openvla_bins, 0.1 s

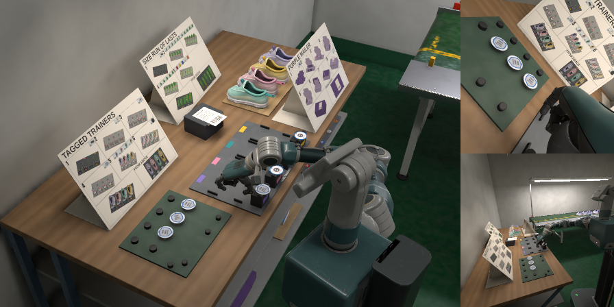R 14 125 1707, 1 71 71, -97 -16 18, 35, tips 15 12 111, 15 81 112, 6 43 74, -10 40 66, -21 39 59. Base. Camera 2115, 0 -76 -65

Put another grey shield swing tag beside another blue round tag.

112 133 122 126 125 125 93 128 128 128 128 128 128 128 128 128 128 128 128 128 128 128 128 128 128
